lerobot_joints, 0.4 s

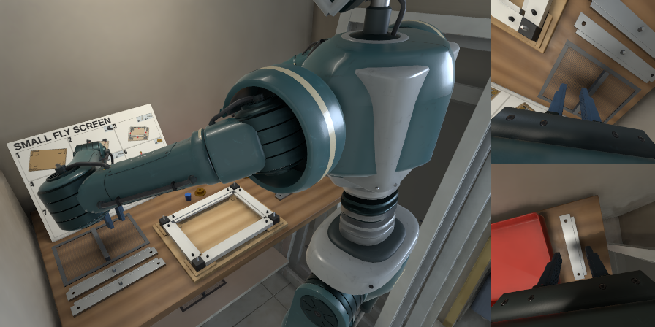R joints 82 27 -115 50 -85 50 -146, 644 -281 892, 26 -3 -97, -13 -99 0, 45. L joints 66 49 -83 73 -101 75 36, 518 342 893, -2 -1 -100, -20 98 0, 26. Torso joints 498. Base. Camera -208 524 1479, 61 -58 -54, -71 -71 -4
{"right_j1.pos": 81.8, "right_j2.pos": 26.8, "right_j3.pos": -115.4, "right_j4.pos": 49.5, "right_j5.pos": -85.2, "right_j6.pos": 50.2, "right_j7.pos": -146.2, "right_grip.pos": 41, "left_j1.pos": 65.7, "left_j2.pos": 48.6, "left_j3.pos": -82.8, "left_j4.pos": 73.0, "left_j5.pos": -101.4, "left_j6.pos": 75.3, "left_j7.pos": 36.1, "left_grip.pos": 24, "t1.pos": 497.5, "forward.pos": 0.0, "left.pos": 0.0, "turn_left.pos": 0.0}

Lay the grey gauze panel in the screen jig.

{"right_j1.pos": 81.8, "right_j2.pos": 26.8, "right_j3.pos": -115.4, "right_j4.pos": 49.5, "right_j5.pos": -85.2, "right_j6.pos": 50.2, "right_j7.pos": -146.2, "right_grip.pos": 41, "left_j1.pos": 66.5, "left_j2.pos": 48.0, "left_j3.pos": -82.3, "left_j4.pos": 61.6, "left_j5.pos": -98.9, "left_j6.pos": 74.2, "left_j7.pos": 6.9, "left_grip.pos": 24, "t1.pos": 497.5, "forward.pos": 0.0, "left.pos": 0.0, "turn_left.pos": 0.0}
